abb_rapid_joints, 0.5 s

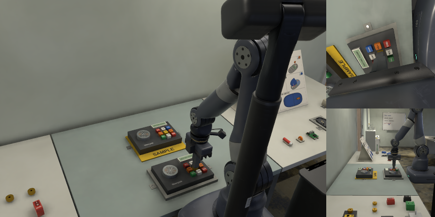R joints -3 15 129 0 36 93, 298 12 60, 0 0 -100, -100 1 0, 0. Torso joints 500. Base. Camera -403 567 869, 73 -42 -54, -47 -88 5
MoveAbsJ [-2.7,15.4,129.0,0.3,35.7,93.2], vmax, fine, tool0;
g_MoveTo 0.0;
Set_torso [499.8];
Set_base [0.0,0.0,0.0];

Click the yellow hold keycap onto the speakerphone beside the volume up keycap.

MoveAbsJ [-2.9,14.4,128.6,0.1,37.4,93.6], vmax, fine, tool0;
g_MoveTo 40.0;
Set_torso [498.2];
Set_base [0.0,-0.3,0.0];
